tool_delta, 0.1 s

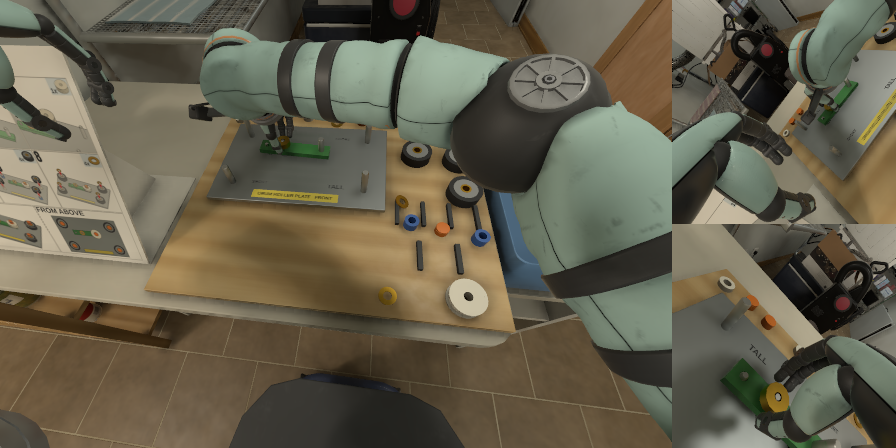R -118 335 397, 0 100 0, 14 0 99, 33, tips 12 17 104, 18 63 105, 3 62 105. L -260 149 228, 0 100 0, -29 0 -96, 42, tips 12 -12 104, 17 -66 105, 3 -67 105. Base. Head 7 42. Camera 392, -3 85 52, 100 4 0

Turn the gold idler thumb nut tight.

R500501500500500484499t500500500i500498500m501500500 L500500500500500500501t500500500i500501500 B500500500
